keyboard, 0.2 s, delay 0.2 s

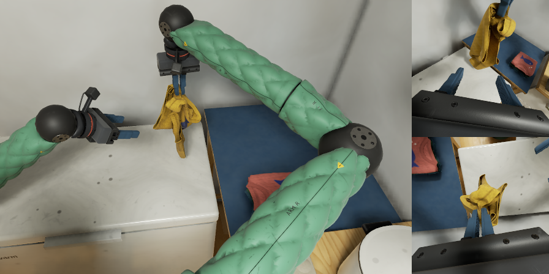R -64 579 739, 0 100 0, -97 0 -26, 7. L -212 638 640, 61 58 55, 67 0 -74, 70. Camera 945, 2 73 69, 100 -3 0

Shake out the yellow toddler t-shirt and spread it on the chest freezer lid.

R> x1 L> d14 f8 w10 x10
